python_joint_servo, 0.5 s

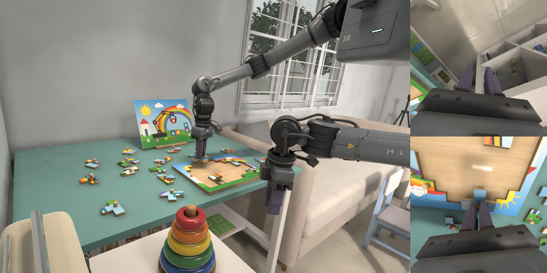R joints 51 33 -74 66 -70 -26 147, 502 -252 60, 0 0 -100, 54 84 0, 11. L joints -18 10 -26 113 8 -93 19, 291 135 73, 0 0 -100, 0 100 0, 28. Torso joints 519. Base. Camera 482 690 408, 1 -96 -27, -100 -3 8
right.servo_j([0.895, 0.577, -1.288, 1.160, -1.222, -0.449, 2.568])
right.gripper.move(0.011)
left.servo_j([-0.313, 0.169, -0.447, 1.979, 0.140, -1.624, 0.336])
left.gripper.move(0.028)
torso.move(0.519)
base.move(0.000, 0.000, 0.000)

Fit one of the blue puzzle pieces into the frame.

right.servo_j([0.889, 0.533, -1.294, 1.080, -1.185, -0.446, 2.547])
right.gripper.move(0.000)
left.servo_j([-0.314, 0.167, -0.446, 1.979, 0.140, -1.624, 0.335])
